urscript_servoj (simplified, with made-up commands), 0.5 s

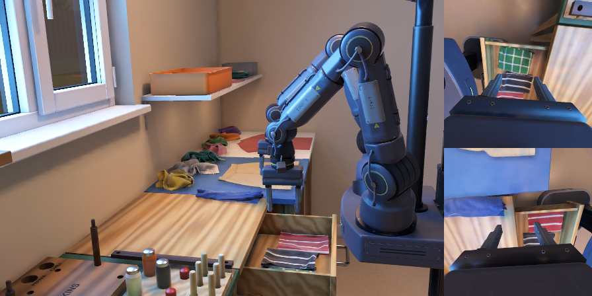R joints -25 26 -26 112 -14 42 -79, 426 -209 883, 6 0 -100, -100 0 -6, 70. L joints -40 18 -31 125 -14 45 -69, 339 167 894, -2 -1 -100, 100 1 -2, 68. Torso joints 467. Base. Camera 196 1355 1353, 25 -94 -23, -97 -25 -4
right: servoj([-0.4374, 0.4502, -0.4576, 1.9566, -0.2380, 0.7395, -1.3845])
right: rq_move(94)
left: servoj([-0.6895, 0.3183, -0.5325, 2.1792, -0.2465, 0.7831, -1.2055])
left: rq_move(97)
set_torso([0.467])
set_base([0.000, 0.000, 0.0000])

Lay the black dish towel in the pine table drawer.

left: servoj([-0.5603, 0.2349, -0.5837, 2.1151, -0.2924, 0.8523, -1.3789])
left: rq_move(96)
set_base([0.000, 0.000, 0.0001])
